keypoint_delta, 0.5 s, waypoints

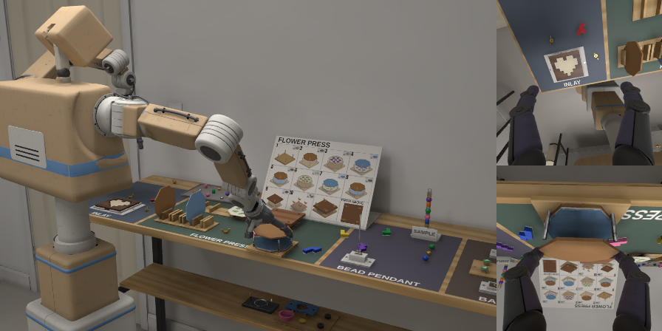R 68 626 1570, 36 71 61, -86 0 51, 112, tips 0 -65 147, 0 63 148. L -453 431 1963, 0 100 0, 78 0 -63, 126, tips 0 75 146, 0 -74 147. Base. Camera 692, 0 26 97, 100 1 0

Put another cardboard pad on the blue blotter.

R500532500486500508511500493t500507501i500489502 L500500500
